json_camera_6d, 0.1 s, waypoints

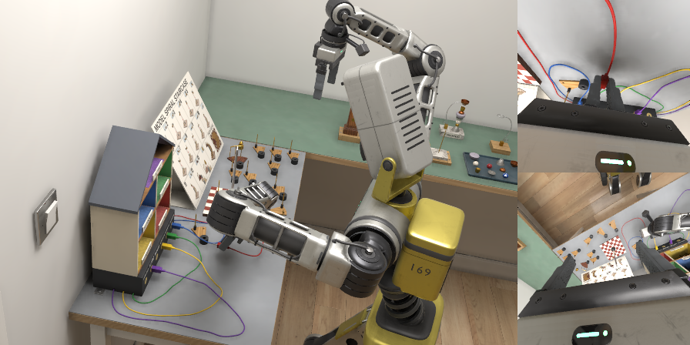R 177 -229 1632, -12 83 54, -40 46 -80, 110. L -95 199 1704, -52 66 54, -21 51 -84, 12. Base. Camera 1142, 12 -83 -54
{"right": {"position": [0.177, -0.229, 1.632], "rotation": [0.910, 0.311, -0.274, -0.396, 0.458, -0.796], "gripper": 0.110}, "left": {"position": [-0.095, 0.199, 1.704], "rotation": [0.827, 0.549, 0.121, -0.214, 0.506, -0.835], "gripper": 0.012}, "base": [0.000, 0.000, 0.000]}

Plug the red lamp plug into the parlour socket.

{"right": {"position": [0.176, -0.229, 1.631], "rotation": [0.910, 0.311, -0.274, -0.396, 0.458, -0.796], "gripper": 0.110}, "left": {"position": [-0.133, 0.209, 1.653], "rotation": [0.828, 0.548, 0.120, -0.214, 0.507, -0.835], "gripper": 0.000}, "base": [0.000, 0.000, 0.000]}
